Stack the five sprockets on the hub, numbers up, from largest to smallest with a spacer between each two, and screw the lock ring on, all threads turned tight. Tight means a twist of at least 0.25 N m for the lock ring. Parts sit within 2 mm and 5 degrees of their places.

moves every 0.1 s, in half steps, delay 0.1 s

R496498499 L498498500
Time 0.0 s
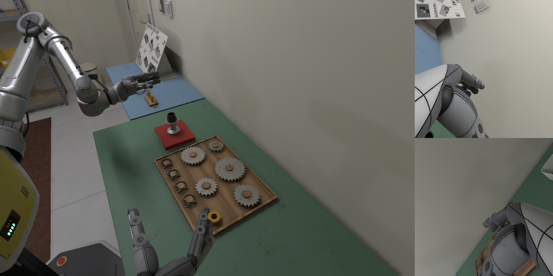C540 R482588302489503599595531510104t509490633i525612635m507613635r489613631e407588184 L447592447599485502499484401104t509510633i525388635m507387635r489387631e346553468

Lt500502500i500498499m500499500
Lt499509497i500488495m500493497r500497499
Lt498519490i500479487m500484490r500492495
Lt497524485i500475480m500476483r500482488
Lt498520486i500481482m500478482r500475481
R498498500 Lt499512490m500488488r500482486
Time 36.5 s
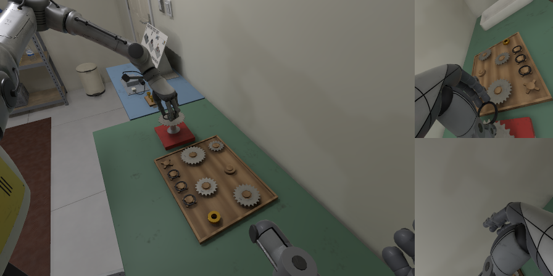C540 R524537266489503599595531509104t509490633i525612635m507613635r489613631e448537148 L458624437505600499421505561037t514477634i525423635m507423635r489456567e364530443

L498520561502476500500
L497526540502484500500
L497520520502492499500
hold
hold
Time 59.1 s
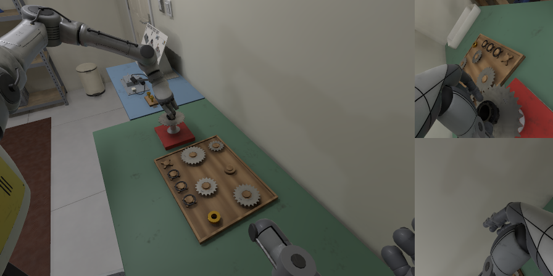C540 R524537266489503599595531509104t509490633i525612635m507613635r489613631e448537148 L458634449524596510461500592023t515477622i517422623m507453580r489456571e366543446

Li500504501
Lt500496501i500504501
Lt500500501i500501500
Lt500497499i501503498m500500498r500500498
L498500500m500500496r500500497
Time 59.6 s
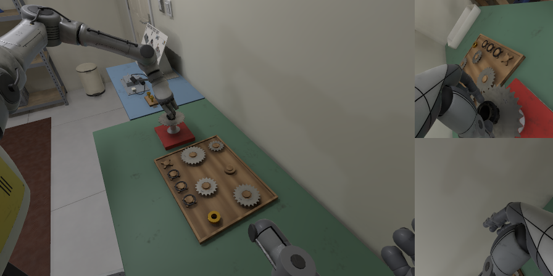C540 R524537266489503599595531509104t509490633i525612635m507613635r489613631e448537148 L458633449524596510461500592020t515475623i517425624m507453580r489456571e366543446

Lt500495499i500505499r500500497
L498494500t500495499m500500497r500500497
L498490500m500500497r500500497
L499484498t500495499i501505498m500500497r500500497
L499480498t500495499m500500497r500499497
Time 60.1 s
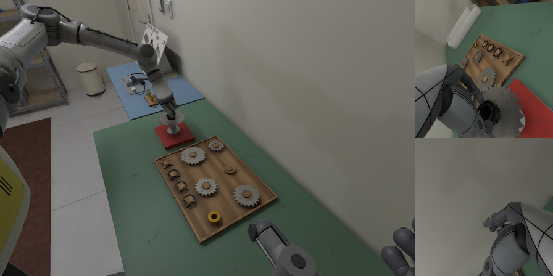C540 R524537266489503599595531509104t509490633i525612635m507613635r489613631e448537148 L458633449524596510461500592019t516475622i517425624m507453575r489456567e366543446

L498476500
L498474500
L497482497
hold
L498496500
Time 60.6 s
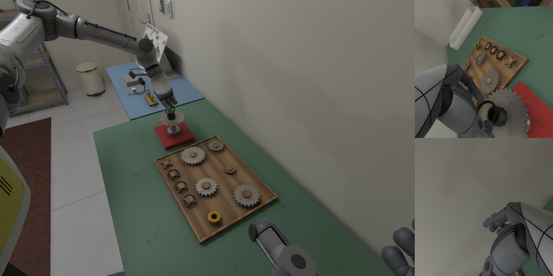C540 R524537266489503599595531510104t509490633i525612635m507613635r489613631e448537148 L458628448524596510461500592019t516475622i517425624m507453572r489455564e366538445

hold
hold
hold
L498498500497500505500
L500498500495500511500
L502500500492500515500
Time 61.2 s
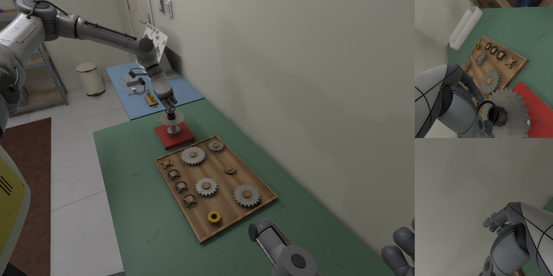C540 R524537266489503599595531509104t509490633i525612635m507613635r489613631e448537148 L458628449523597510461500592019t516475622i517425624m507453572r489455564e366539445

L502500500492500519500
L504502501491500521500
L504504501493500521500
L502508499494500517500
L500510498495500513500
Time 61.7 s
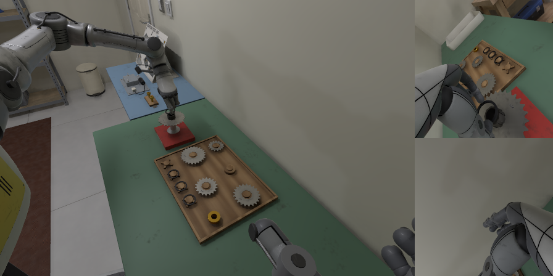C540 R524537266489503599595531509104t509490633i525612635m507613635r489613631e448537148 L458628449509600503461501592019t516475622i517425623m507453572r489455564e371549447

L498506500496500507500
L498502500
L499498498
hold
hold
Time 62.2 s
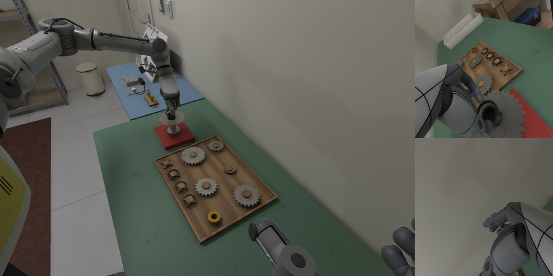C540 R524537266489503599595531509104t509490633i525612635m507613635r489613631e448537148 L458630449501600500462501592019t516475622i517425623m507453572r489455564e374553448

L500504500500498502500
L502510499499498504500
L502512499
L500508500
L499502498
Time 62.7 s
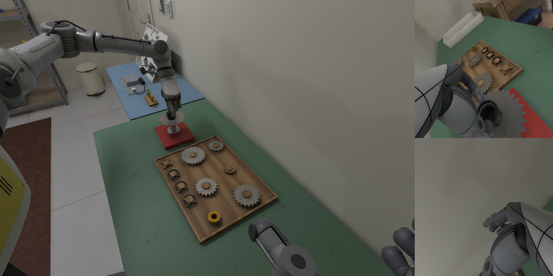C540 R524537266489503599595531509104t509490633i525612635m507613635r489613631e448537148 L459632449499600499461500592019t516475622i517425623m507453572r489455564e375555448

L499500498
hold
L500500500
L498500500
L496498499
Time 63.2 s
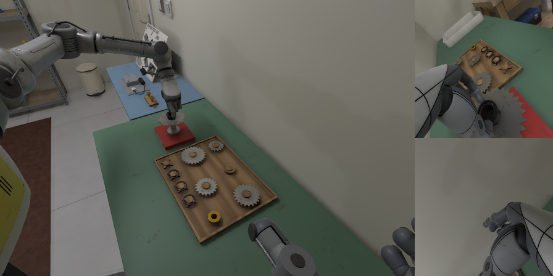C540 R524537266489503599595531509104t509490633i525612635m507613635r489613631e448537148 L459633449499600499461500592019t516475622i518425623m507453572r489455564e375555448

L495498497
hold
L499498496
hold
L500500498
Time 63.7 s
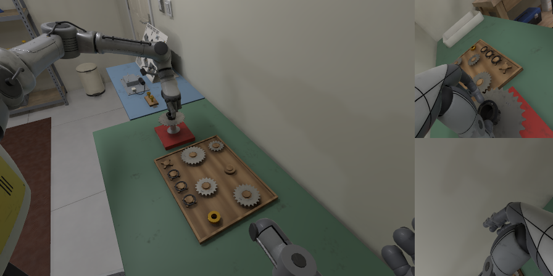C540 R524537266489503599595531509104t509490633i525612635m507613635r489613631e448537148 L459633449499600499461500592019t516475622i517425623m507453572r489455564e375555448

hold
L498504500t500495499m500499499
L498508500
L497512497
L499512498
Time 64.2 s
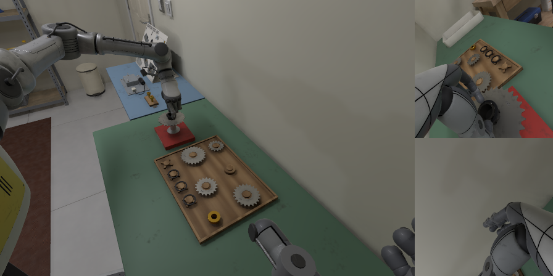C540 R524537266489503599595531509104t509490633i525612635m507613635r489613631e448537148 L459634449499600499461500592020t515475622i518426623m507452572r489455564e375556448

L498512500
L498510500
hold
hold
Lt500495499
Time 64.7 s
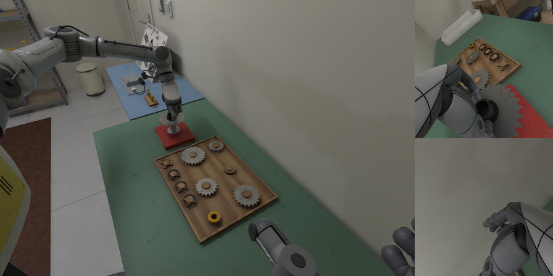C540 R524537266489503599595531509104t509490633i525612635m507613635r489613631e448537148 L459637449499600499461500592020t515475622i518426623m507452571r489455564e376558448

Lt500495499
L499500498t500496499i501503499
Lt500499500i500501500
L499498498t500501500i500499500
hold
Lt500501500i500498500
Lt500502500
Lt499504500i499497500
Lt499504500i499495500m500501503r500501502
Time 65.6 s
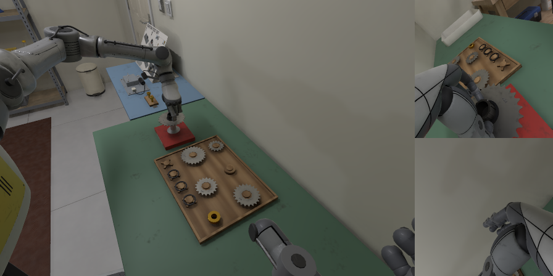C540 R524537266489503599595531509104t509490633i525612635m507613635r489613631e448537148 L459637449499600499461500592022t515476622i518424623m507452571r489455564e376558448

Lm500501505r500501505
Lm500500506r500501506
Li500499500m500500505
Lm500500504r500500503
L498494500
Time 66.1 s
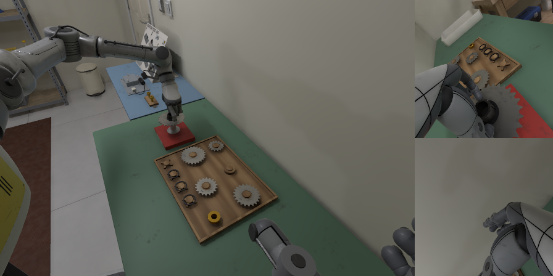C540 R524537266489503599595531509104t509490633i525612635m507613635r489613631e448537148 L459637449499600499461500592028t515480622i517419623m507453578r489457570e376558448

L498486500
L499476498
L499470498e504480501
L498470500
L498480500
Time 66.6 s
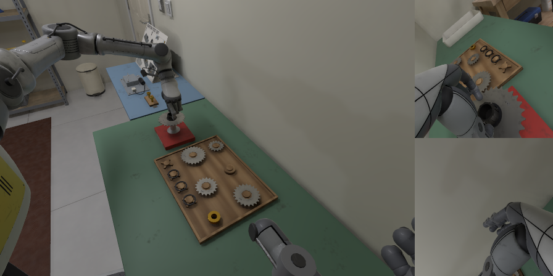C540 R524537266489503599595531509104t509490633i525612635m507613635r489613631e448537148 L459633449499600499461500592028t515480622i517419623m507453580r489457571e375555448

L497492497
hold
hold
Li500499500
Lt499505504i500490502m500499506r500500501
Lt496521509i501474501m499488523r499497516
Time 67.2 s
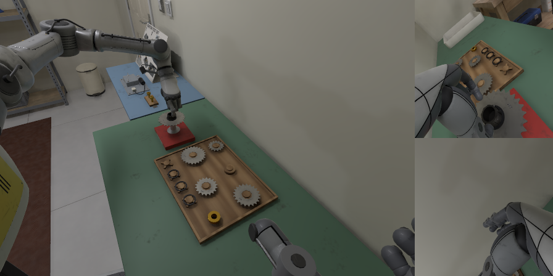C540 R524537266489503599595531509104t509490633i525612635m507613635r489613631e448537148 L459631449499600499461500592028t515480622i517419623m507453580r489457571e375553448

Lt493538506i504456496m498453540r497471544
Lt493548492i506456490m500418529r497426545
Lt495539484i504471491m501420508r496405518
Li505482490r502430494
Lm501480492
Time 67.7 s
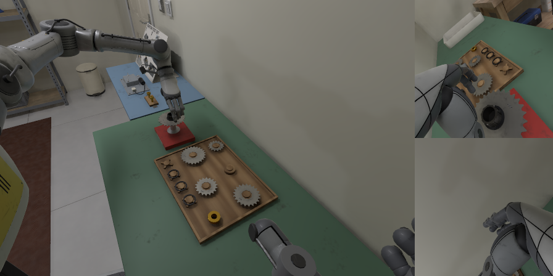C540 R524537266489503599595531509104t509490633i525612635m507613635r489613631e448537148 L459631449499600499461500592104t507523626i522366617m506378621r486390622e375553448

Lt499513490m500493496r503491494
hold
Lt500502497m500499499
hold
Lt500501499
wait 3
Lt500496505r496503505
Lt501487510r498503505
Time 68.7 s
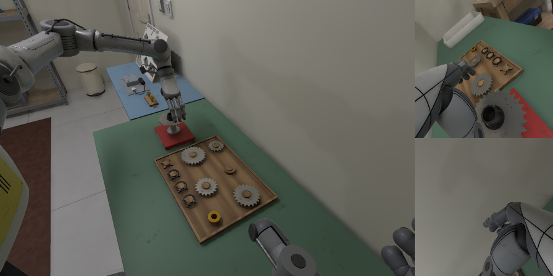C540 R524537266489503599595531509104t509490633i525612635m507613635r489613631e448537148 L459631449499600499461500592104t506539615i525358611m507357612r488357608e375553448

Lt502479514r499508506
Lt501487509r501511507
Lt502483508r500512506
Lt502483506r497512506
Lt502482506r495512505
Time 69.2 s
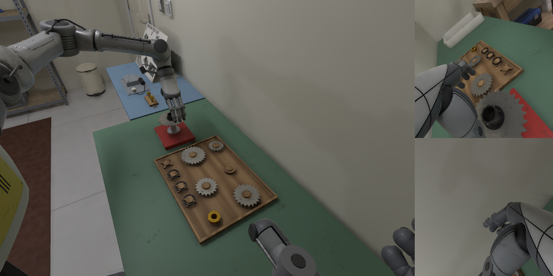C540 R524537266489503599595531509104t509490633i525612635m507613635r489613631e448537148 L459631449499600499461500592104t508520629i525358611m507357612r487369618e375553448

Lt501491503r495513504
Lt501496501r498513504
Lt500497500r500512503
Lt500498500r501512502
Lt499504499r501512501
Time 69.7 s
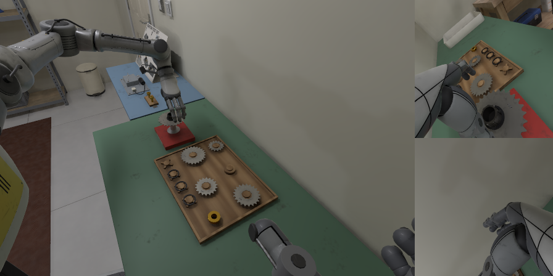C540 R524537266489503599595531509104t509490633i525612635m507613635r489613631e448537148 L459631449499600499461500592104t510504634i525358611m507357612r481387624e375553448

L499496498t499504499r501512501
L499488494505496497500t499504499r501512500
L500478490510492494500t500500499r502512500
L500476484517488490500t500498500r502512499
L501480478520484486500t501496500r501512498
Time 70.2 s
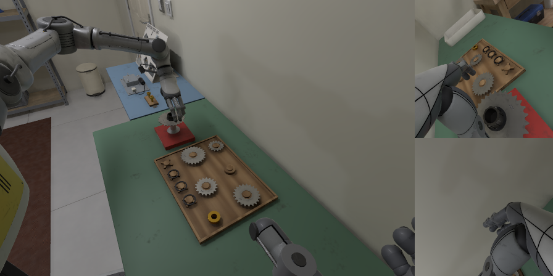C540 R524537266489503599595531510104t509490633i525612635m507613635r489613631e448537148 L459629448501600503458498591104t509506634i525358611m507357612r483408626e373550447

L504486472523480483500t500497501r501512498
L505488470521478480500r501511497
L506492466522476478500r501511497
L506494466520474478500t500499500r501511496
L508496465511474480500t500499500r501510496
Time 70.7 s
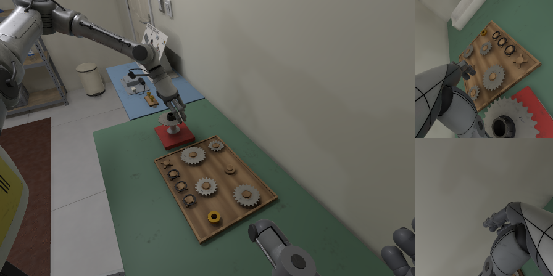C540 R524537266489503599595531510104t509490633i525612635m507613635r489613631e448537148 L461626443512597523441489580104t510502634i525358611m507357612r486427622e367532445

L510498467506474485500t500499500r501510495
L511502463501476488500t500499500r501510495
L511506455496472489500t500499500r501509494
L513508452494466490500t500498500r501509494e473576510
L515512454492464490500t500497500r501508493
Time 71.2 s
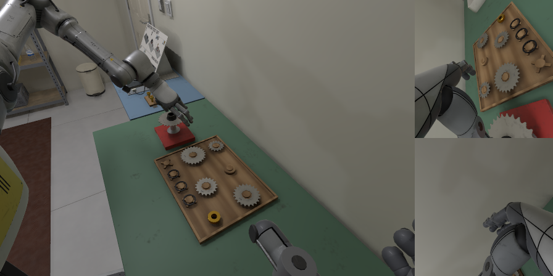C540 R524537266489503599595531510104t509490633i525612635m507613635r489613631e448537148 L464626434516594531423492563104t510501634i525358611m507357612r487443615e365529443

L515514460489462493500t501496500r501508493
L515518462485466501500t501492500r501507493
L517522463484468507500t502490500r501507492
L516524465483472512500t502490500r501506492
L516526469479474518500t501491500r500506492
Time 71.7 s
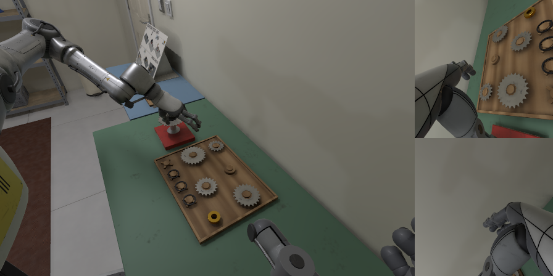C540 R523537266489503599595531509104t509490633i525612635m507613635r489613631e448537148 L468631423508597525407498536104t512492635i525358611m507357612r489455603e361555445

L513532470478476522500t501493499r500505492
L513538472480478522500t501494499r500505492
L513546472485480521500r500504492
L512552476487484520500r500504493
L508554481491490512500r500504494
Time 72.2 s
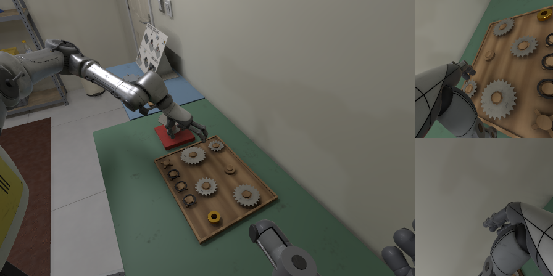C540 R524537266489503599595531509104t509490633i525612635m507613635r489613631e448537148 L471640415486599508403485517104t514480634i525358611m507357612r489464590e372570445

L503546488494496507500
L499526494500498502500
hold
hold
hold
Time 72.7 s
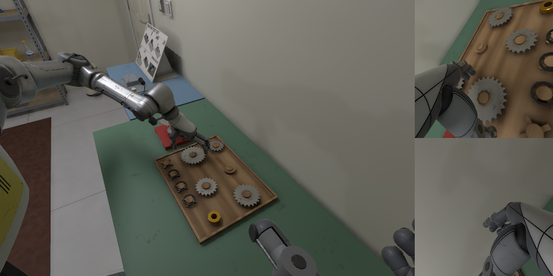C540 R524537266489503599595531509104t509490633i525612635m507613635r489613631e448537148 L472650412479598503403479512104t514480634i525358611m507357612r489467584e376579443

hold
hold
L498498501
hold
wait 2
L506510499
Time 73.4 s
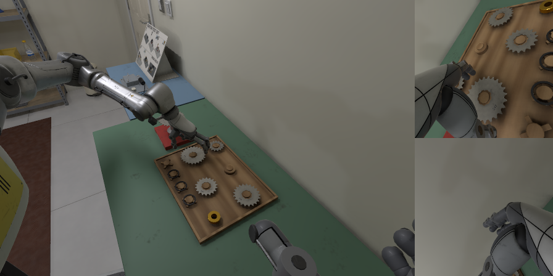C540 R524537266489503599595531510104t509490633i525612635m507613635r489613631e448537148 L472650412479598503403479513104t514480634i525358611m507357612r489467584e376579443

L511522498
L508528500
L500526500
L496522499
L496516499
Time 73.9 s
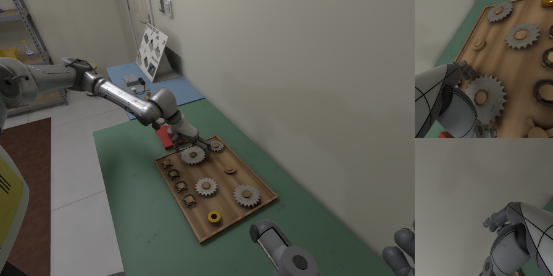C540 R524537266489503599595531509104t509490633i525612635m507613635r489613631e448537148 L474655412479598503403479513104t514480634i525358611m507357612r489467584e378583442

L492508500
L487504501
hold
hold
Lt500501501
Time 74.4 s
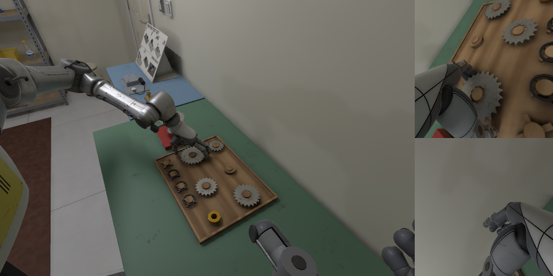C540 R524537266489503599595531509104t509490633i525612635m507613635r489613631e448537148 L472658412479598503403479513104t513481634i525357611m507357612r489467584e376584442

hold
Lt502489500
Lt502486501
Lt502486500
Lt502489500
hold
Lt502491499
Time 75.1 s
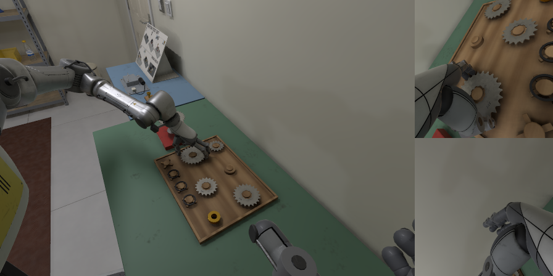C540 R524537266489503599595531510104t509490633i525612635m507613635r489613631e448537148 L472658412479598503403479513092t516466635i525357611m507357612r489467584e376584442

Lt502488497i500501501
Lt503486496
Lt503487496
hold
Lt502490497
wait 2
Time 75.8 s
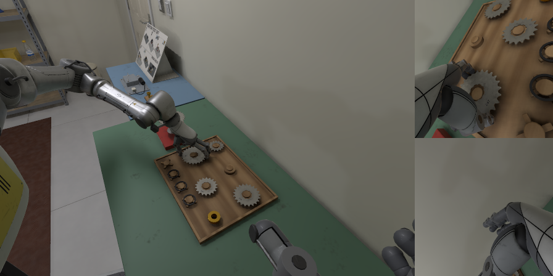C540 R524537266489503599595531510104t509490633i525612635m507613635r489613631e448537148 L472658412479598503403479513090t517461634i526354609m506355611r489467584e376584442

L498494500
L498490500
L498484500
L498480500
L498476500
L498474500
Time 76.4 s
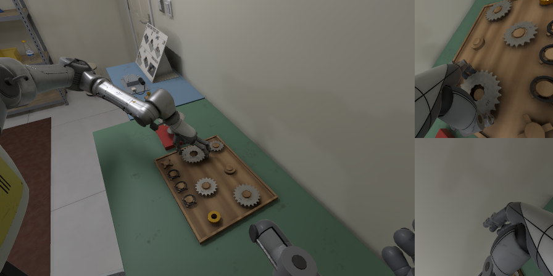C540 R524537266489503599595531510104t509490633i525612635m507613635r489613631e448537148 L472655412479598503403479513090t517461634i526354609m506355611r489467584e376583442

L498480500
hold
L498496500498500500500
L498498500
hold
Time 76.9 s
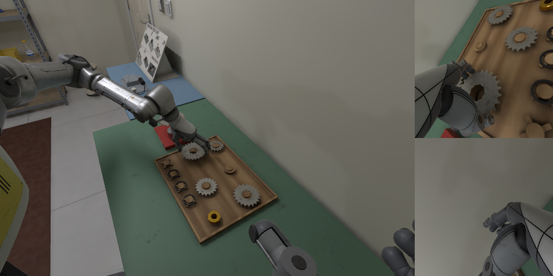C540 R524537266489503599595531510104t509490633i525612635m507613635r489613631e448537148 L472652412479598503403479513090t517461634i526354609m506355611r489467584e376580443

L498496500
L497480503
L494460507
L488440516500498500500
L480430524500496500500
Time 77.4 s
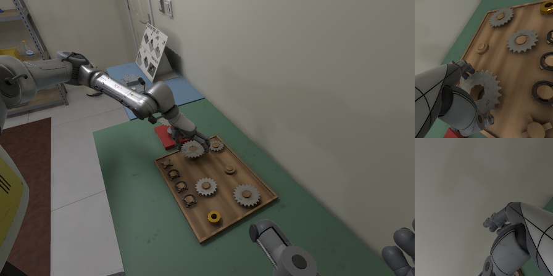C540 R524537266489503599595531510104t509490633i525612635m507613635r489613631e448537148 L472648413479598502403479513090t517461634i526354609m506355611r489467584e376577444

L470426540500494500500
L461428552500490502500
L454436565500486502500
L448446574500484500500
L442464579500484500500
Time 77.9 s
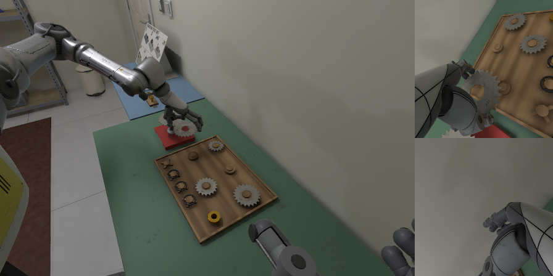C540 R524537266489503599595531510104t509490633i525612635m507613635r489613631e448537148 L466632422479598501403479507090t517461634i526354609m506355611r489467584e367552447

L442478581500484502500
L447494576500484502500
L454506565501484502500
L464518547501488502500
L474526531
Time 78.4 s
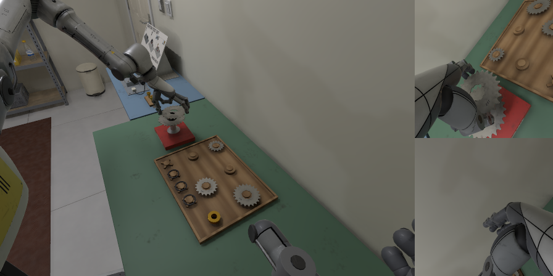C540 R524537266489503599595531509104t509490633i525612635m507613635r489613631e448537148 L451627444478598498403478492090t517461634i526354609m506355611r489467584e367519441

L484520515500496500500
hold
hold
hold
hold
